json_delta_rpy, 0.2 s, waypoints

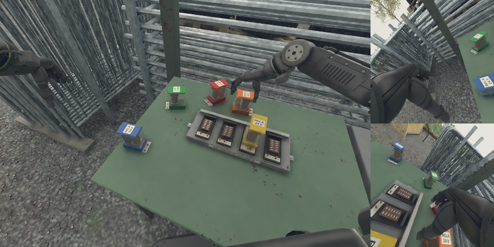R 555 -282 175, -6 5 -100, 67 74 0, 72, tips 13 -3 105, 18 81 106, 3 82 106, -11 82 103, -23 81 89. L 496 278 298, 0 0 -100, -100 0 0, 81, tips 13 10 103, 18 -89 104, 3 -90 105, -11 -90 102, -24 -88 86. Base. Camera 130 -10 557, 64 -8 -77, -12 -99 0

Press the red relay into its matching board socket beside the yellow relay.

{"right": {"position": {"x": 81.5, "y": 18.6, "z": -9.4}, "rotation": {"roll": -0.3, "pitch": -0.9, "yaw": -14.3}, "index": {"index_x": -0.1, "index_y": -0.1, "index_z": -0.1}, "middle": {"middle_x": 0.0, "middle_y": 0.5, "middle_z": -0.1}, "ring": {"ring_x": 0.0, "ring_y": 0.6, "ring_z": -0.1}, "little": {"little_x": 0.0, "little_y": 1.2, "little_z": -0.1}}, "left": {"position": {"x": -0.6, "y": 0.0, "z": 0.2}, "rotation": {"roll": -0.1, "pitch": 0.0, "yaw": 0.0}}}
